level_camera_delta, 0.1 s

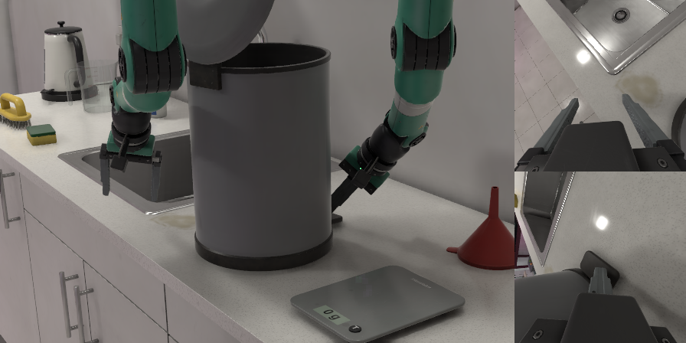R 118 571 1539, -52 76 40, 71 64 -30, 0. L -260 526 1544, -15 88 46, 99 17 0, 80. Base. Camera 1510, -1 31 95, 100 3 0

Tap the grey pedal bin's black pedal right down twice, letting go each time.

R500477500500500499501 L501500500 B500500500
